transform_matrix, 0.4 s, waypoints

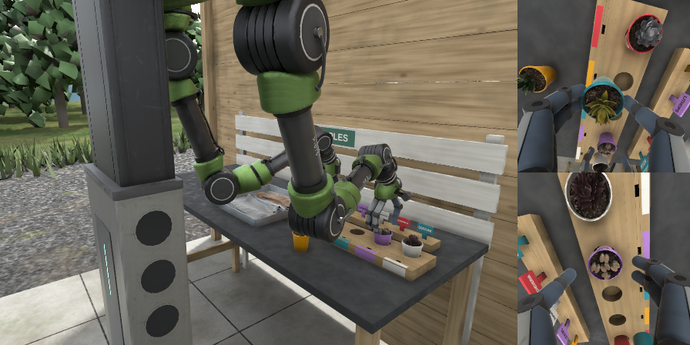R 614 -103 895, 0 1 -100, -99 10 0, 79, tips 0 -49 145, 12 48 146, -12 47 147. L 564 91 933, 1 0 -100, 99 11 1, 49, tips 0 33 145, 12 -32 146, -12 -33 146. Base. Camera -288 -658 1320, 58 78 -25, 80 -60 -1
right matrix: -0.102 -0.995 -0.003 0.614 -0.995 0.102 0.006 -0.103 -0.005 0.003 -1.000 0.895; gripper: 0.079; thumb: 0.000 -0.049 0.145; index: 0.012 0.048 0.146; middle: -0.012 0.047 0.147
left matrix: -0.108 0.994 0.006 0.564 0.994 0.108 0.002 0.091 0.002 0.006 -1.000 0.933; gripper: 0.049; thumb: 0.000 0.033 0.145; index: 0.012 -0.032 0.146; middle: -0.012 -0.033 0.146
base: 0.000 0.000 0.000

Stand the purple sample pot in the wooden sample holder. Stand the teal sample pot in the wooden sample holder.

right matrix: -0.102 -0.995 0.000 0.617 -0.995 0.102 -0.002 -0.117 0.002 0.000 -1.000 0.945; thumb: 0.000 -0.048 0.145; middle: -0.012 0.048 0.147
left matrix: -0.123 0.992 0.008 0.578 0.992 0.123 0.002 0.068 0.001 0.008 -1.000 0.933; gripper: 0.035; thumb: 0.000 0.026 0.144; index: 0.012 -0.027 0.145; middle: -0.012 -0.027 0.145
